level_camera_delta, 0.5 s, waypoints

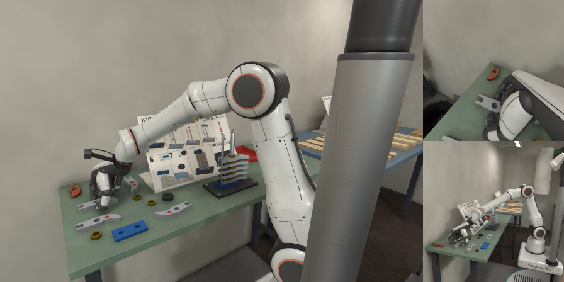R -385 454 686, -23 94 -24, -62 5 78, 25, tips 23 34 155, 24 98 155, 9 62 106, -14 57 94, -30 56 84. Base. Camera 451, 1 30 95, 100 -2 0

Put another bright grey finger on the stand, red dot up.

R501504499500502499491t501506500i500494502m500500500r500500500l500500500 B500500500
